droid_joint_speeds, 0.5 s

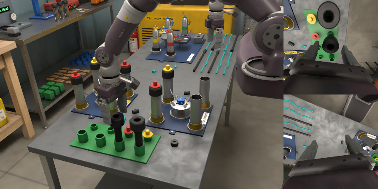R joints 39 9 40 111 0 19 -69, 287 -374 231, 0 0 -100, -49 87 0, 92. L joints 7 43 34 67 0 36 -20, 517 244 160, 0 0 -100, 24 97 0, 74. Torso joints 862. Base. Camera 99 947 681, 36 -80 -48, -92 -38 -6

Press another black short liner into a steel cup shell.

[0.00, 0.00, 0.00, 0.00, 0.00, 0.00, 0.01, 0.03, 0.01, 0.06, 0.01, -0.03, 0.03, -0.04, -0.03, 0.55, 0.000, 0.000, 0.000, 0.000]
